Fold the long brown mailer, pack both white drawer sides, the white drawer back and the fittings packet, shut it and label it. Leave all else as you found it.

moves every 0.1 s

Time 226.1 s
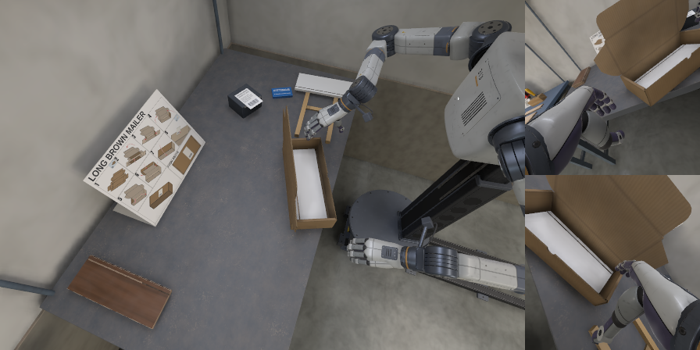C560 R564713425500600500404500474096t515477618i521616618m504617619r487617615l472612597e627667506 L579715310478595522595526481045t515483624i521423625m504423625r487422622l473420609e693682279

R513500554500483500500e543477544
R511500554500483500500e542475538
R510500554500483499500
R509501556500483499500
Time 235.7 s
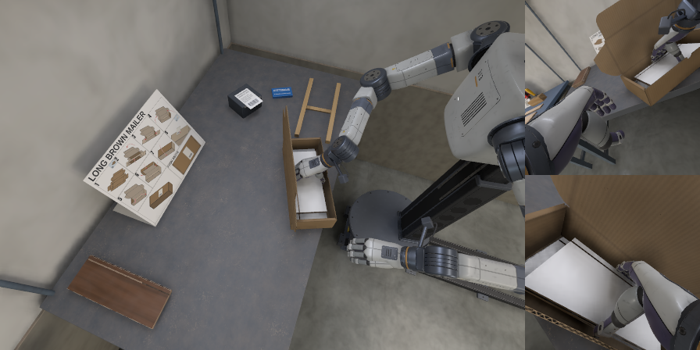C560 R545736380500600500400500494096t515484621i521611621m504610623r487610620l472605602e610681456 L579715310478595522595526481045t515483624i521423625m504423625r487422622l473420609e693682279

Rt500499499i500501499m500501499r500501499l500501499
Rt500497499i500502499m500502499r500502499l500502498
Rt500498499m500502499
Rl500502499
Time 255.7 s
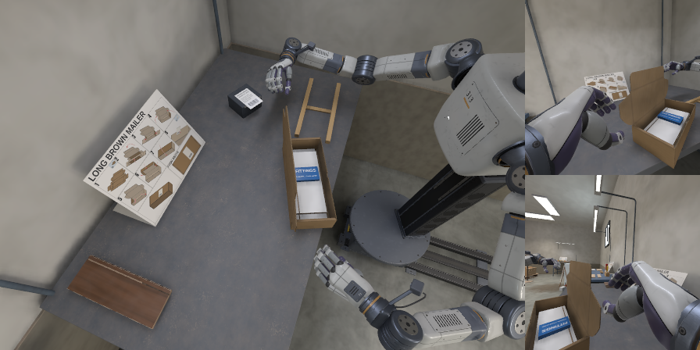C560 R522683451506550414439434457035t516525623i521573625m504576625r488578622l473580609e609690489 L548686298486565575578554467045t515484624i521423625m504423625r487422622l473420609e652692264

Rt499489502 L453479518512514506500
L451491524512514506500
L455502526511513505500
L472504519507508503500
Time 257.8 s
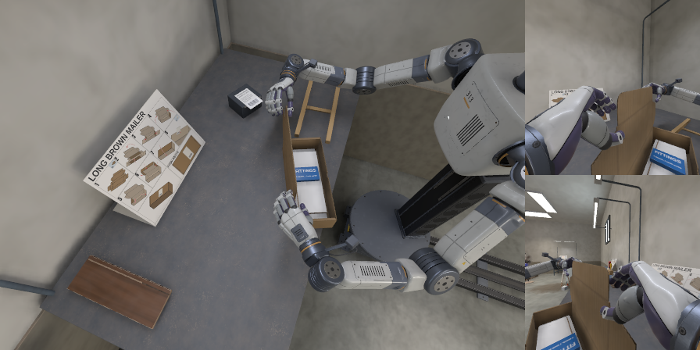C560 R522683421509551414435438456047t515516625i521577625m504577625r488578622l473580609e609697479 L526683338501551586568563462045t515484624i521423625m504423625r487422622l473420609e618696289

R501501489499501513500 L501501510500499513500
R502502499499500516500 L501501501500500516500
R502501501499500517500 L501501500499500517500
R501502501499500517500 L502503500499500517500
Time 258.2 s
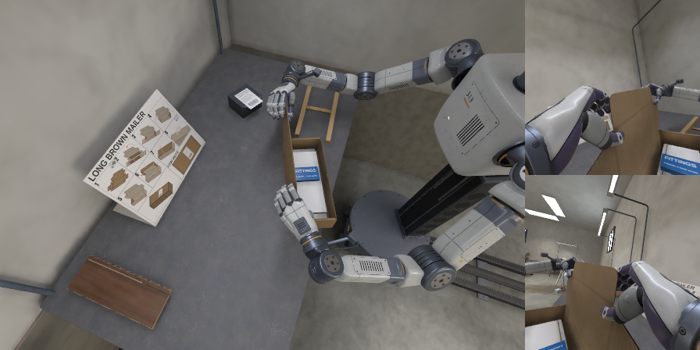C560 R522683419498551414449425457047t515516625i521577625m504577625r488578622l473580609e610701476 L526683341490550586554575462045t515484624i521423625m504423625r487422622l473420609e619699292

R501502500499500517500 L502503500499500517500
R503503500499500517500 L503502500500500517500
R505502501499500518500 L505502500499500518500
R506503500499500519500t499501499 L506503500499500519500
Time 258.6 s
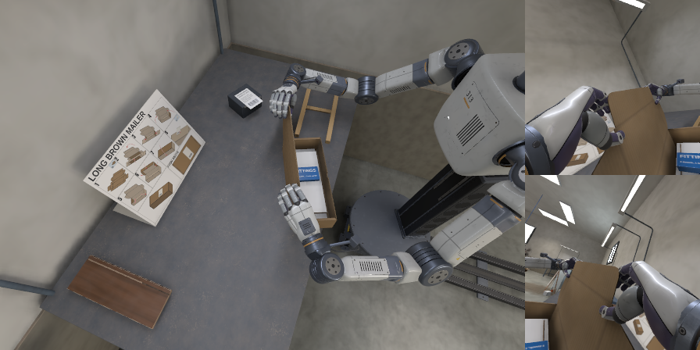C560 R523684419485547413469414459047t517516625i521578625m504577625r488578622l473580609e612704473 L527684341477547585534586462046t516484624i521422625m504423625r487422622l473420609e621703296

R506504500499500520500 L506503500499500520500
R505504500499500520500t496500499 L505504500499500519500
R505504499499499520500 L505504501499500520500t497500500i501501500
R504505499499499519500t493500500i501498500 L505505501499500520500t495501500i501502500
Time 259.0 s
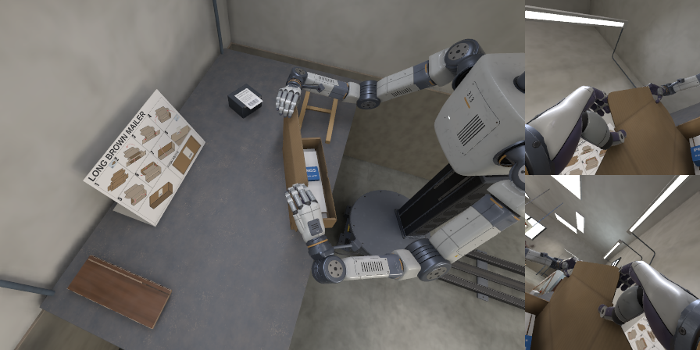C560 R525684419473540413495409460047t520517624i520579625m504577625r488578622l473580609e614707470 L529684341465540584509591460046t519483624i520422625m504423625r487422622l473420609e622706299

R504506499499500520500t495503500m500499500e502504495 L504506501499500519500
R504507499499500520500t496507500i500496500m500498500 L504507501499501520500t493501500
R504508499499500520500 L504507500499501520500t493502501
R504509499499499520500t496504500 L504509500499500520500t493503501
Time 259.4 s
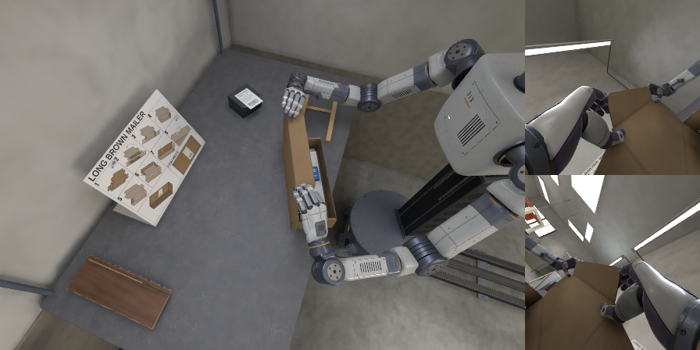C560 R527686419463531412519410461040t519521624i520578625m504576625r488578622l473580609e615709467 L531685341455530584484590459043t518481624i521422625m504423625r487422622l473420609e623708303

R504510499499499520500t496500500 L504510501499500520500t492504501i501502501e500502505
R504512499499500520500i501497500m500499500r500492500l500493500 L504513501499501520500t492506500i501503500
R504516499499500519500 L503516501499501519500t492508500
R503521499499499517500t497495501i501498500 L502521501499500517500t492510500
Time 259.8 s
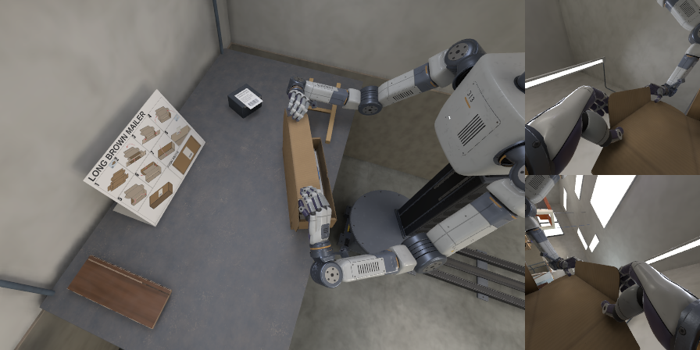C560 R530689419456518412544419462037t518525623i520579625m504575625r488572622l473574609e615710464 L534688341448517584460581458039t515477624i520422626m504423625r487422622l473420609e623709305

R502522502500499514500 L501523499499500514500t493512500
R502513514501499508500 L502513486499501508500t494514500i502503500
R502501528501500503500 L503500471t495515500i502504500
R500496543t499497500 L503495456t496513500
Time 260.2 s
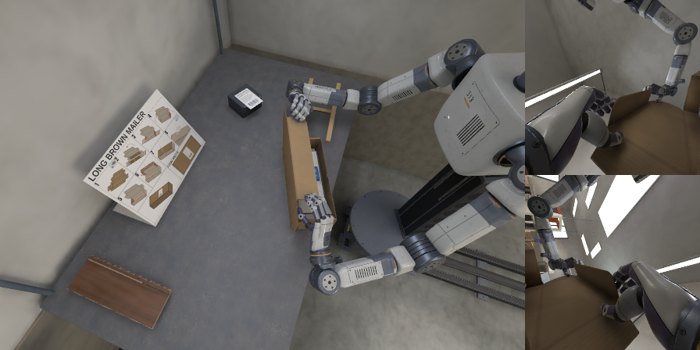C560 R531693425454511412554425462042t515521624i520581625m504575625r488570622l473573609e615710466 L535693336447511584449575458048t512485624i522421626m504423625r487422622l473420609e622709304

R498498551t500496500i501496500m500503500r500508500l500507500 L503498449i500506499
R496500555i501495500 L502500446t499504500i499501500
R496500551t500497500i500499500r500506500 L502500450t504495500i499498500
R498499533 L502499467t505492500i499497500
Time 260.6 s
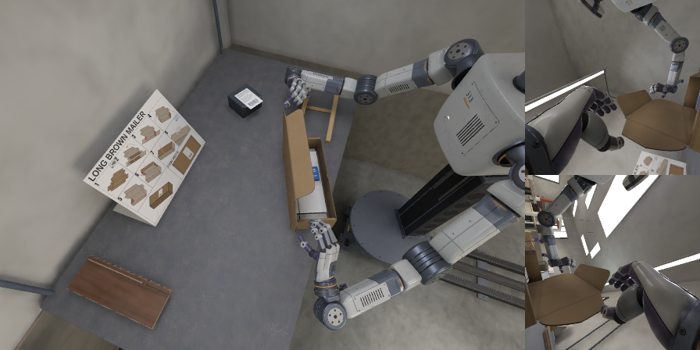C560 R530693446454511412554425462045t515517624i521576625m504577625r488578622l473579610e611702475 L536692314447511584449575458053t510492624i522425625m504423625r487422622l473420609e619701295

R500499512i500501500 L501499487
Lt502496500
R500500500 Lt501498500
hold
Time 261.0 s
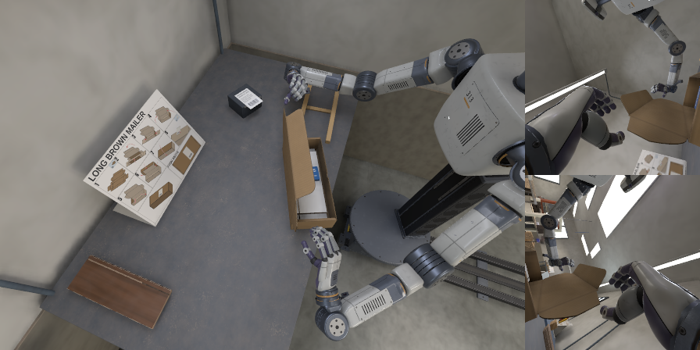C560 R530692449454511412554425462046t515516624i521577625m504578625r488578622l473579609e611701477 L537692311447511584449575458046t515484624i521423625m504423625r487422622l473420609e619699293

hold
L500501501
R501500499
hold
hold
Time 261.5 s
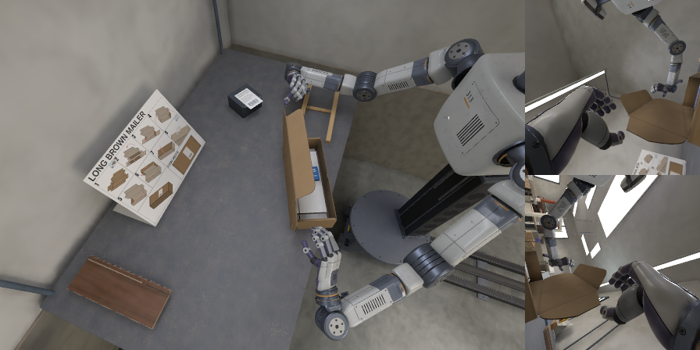C560 R530692449454512412554425462046t515516624i521577625m504578625r488578622l473580609e611701477 L537692311447512584449575458046t515484624i521423625m504423625r487422622l473420609e619699293

hold
R500497505499503487500t500505500i500495500m500495500r500495500l500491500e513508508 L500497495502496487500t500495500i500505500m500505500r500505500l500505500e515509493
R500494511498507473500 L500495489504492474500
R501493514498510467500t500505500i500495500r500495500l500497500 L503493486506490468500t500495500i500505500m500505500r500505500
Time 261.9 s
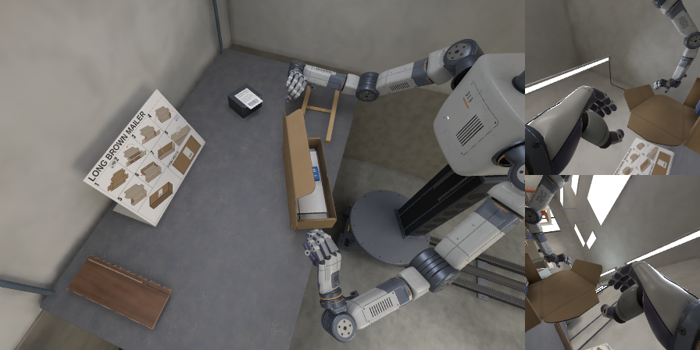C560 R530691452453522414532414461038t515520624i521573625m504573625r488573622l473572610e616704479 L536691309445522581471586457038t515480624i521427625m504427625r487427622l473425609e624703291

R501492514498511467500t500504500i500495500m500495500r500495500l500498500 L502492486506490467500t500496500i500505500m500505500r500505500l500505500
R499492513497510467500t500504500i500496500r500496500 L501492487506490467500t500496500
R497492513497510467500t500502500i500498500m499500500 L498492487506490467500t500496500
R495490510497510467500t501511498i500494499m500498500e520496525 L496490490506490467500t501494499i500503500e525496477
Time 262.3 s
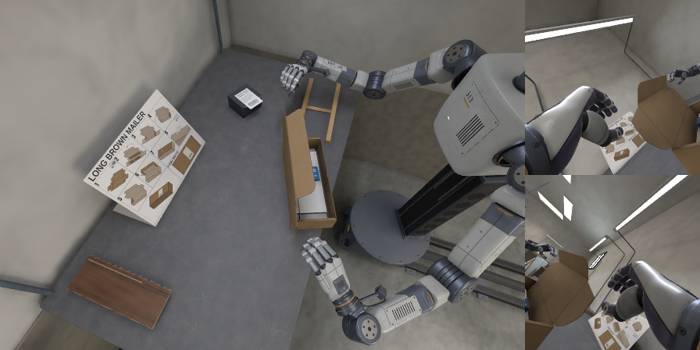C560 R529689457456541420483409462031t515524624i521569625m504570625r488569622l472571610e626708486 L536689303449541576520591464029t515476624i521432625m504432625r487431622l473429609e636706285

R494488506497510467500t500504499i500498500m500499500e516490527 L494487494506490467500t500498500i500501500
R492486501498510466500t500509498i500495499m500496499 L493486498506490467500
R491487497498510466500t499496501i500503500m500499500 L491487502506490467500i500499500
R490487494498510467500 L490488505505490467500t500501500
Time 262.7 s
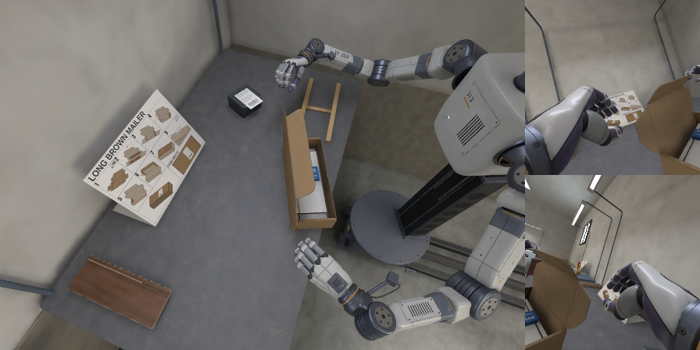C560 R526684457469557424438427471023t515529624i521566625m504568625r488569622l472571610e631702498 L534684303462556573564573477027t515474624i521432625m504432625r487431622l473429609e642700274

R490488493498510467500 L489487506505490467500
R490488493498511467500 L489488506505490467500
R490489494498511467500 L490489506506490467500
R490489492497510466500 L489490507506489467500
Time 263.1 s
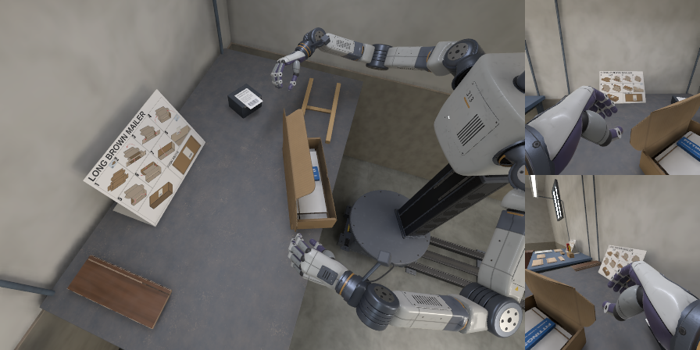C560 R523679455488565425408464484028t515526624i521569625m504568625r488569622l472571610e627689507 L530679305481564574593536492028t515475624i521432625m504432625r487431622l473429609e640685265

R491493490497510467500 L490493509505489468500
R493502484498509472500 L492502514504491472500
R496510480499507479500 L494509519504494479500
R499509486500503488500 L497509515502497488500
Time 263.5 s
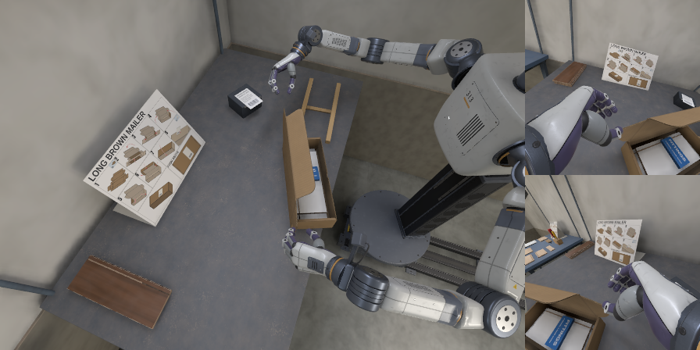C560 R521681448503564424400499495028t515526624i521569625m504568625r488569622l472571610e619681506 L528681312496564577600502504028t515475624i521432625m504432625r487431622l473429609e632677264

R500503495500501496500
hold
hold
hold
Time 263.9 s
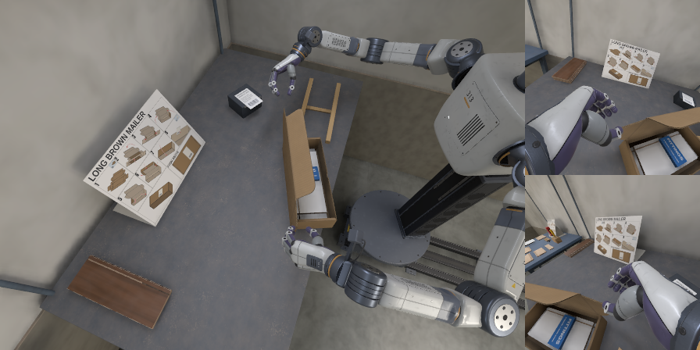C560 R521681447504564423400500495028t515526624i521569625m504568625r488569622l472571610e619680506 L528681312497564577600500504028t515475624i521432625m504432625r487431622l473429609e631677265

hold
R501511487500500499500 L499511513
R502522474 L499522526500500499500
R503528467500500498500 L499528533500500498500e498510506
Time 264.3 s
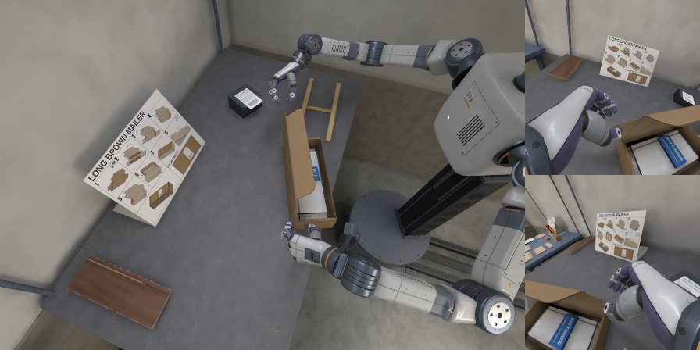C560 R522687441505564423400501495028t515526624i521569625m504568625r488569622l472571610e618683504 L528687319497564576600499505028t515475624i521432625m504432625r487431622l473429609e631679266

R502526468 L499527532500500498500
R502526469500500499500 L499526530
R502522473 L499523527
R502514483 L500514517
